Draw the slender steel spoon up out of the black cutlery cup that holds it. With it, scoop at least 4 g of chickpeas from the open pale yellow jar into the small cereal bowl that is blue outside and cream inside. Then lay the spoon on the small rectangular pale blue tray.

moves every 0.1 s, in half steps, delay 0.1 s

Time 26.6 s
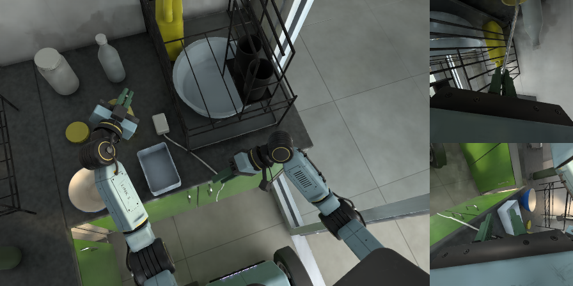C570 R511732307426560470441420486035e602732279 L445702363520530593414459531005e469709250

L480554507495500488500
L490544503
L494530502
L498516500
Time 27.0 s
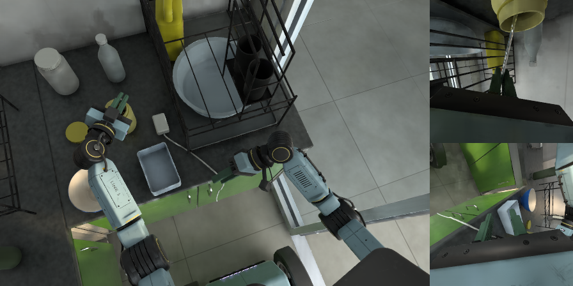C570 R511732307426560470441420486035e602732279 L441712365524531592411470533005e466705251

hold
L500500500
hold
hold
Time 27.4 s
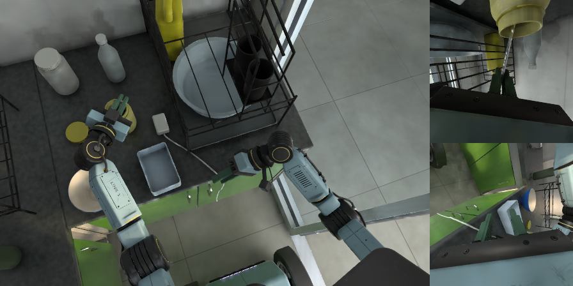C570 R511732307426560470441420486035e602732279 L440714365523532592411470533005e466705251

hold
hold
L502508500
L504518500500498500500
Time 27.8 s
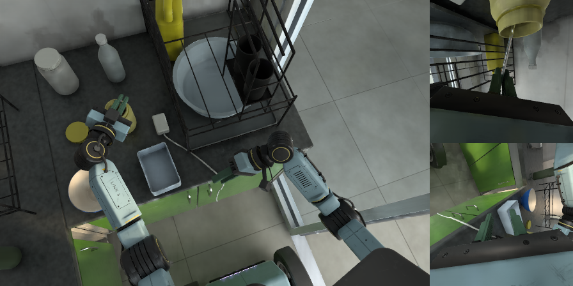C570 R511732307426560470441420486035e602732279 L440714365523532592411470533005e466705251

L508528500500498502500
L510528501504498508500
L510524499507500518500
L510516497511500527500
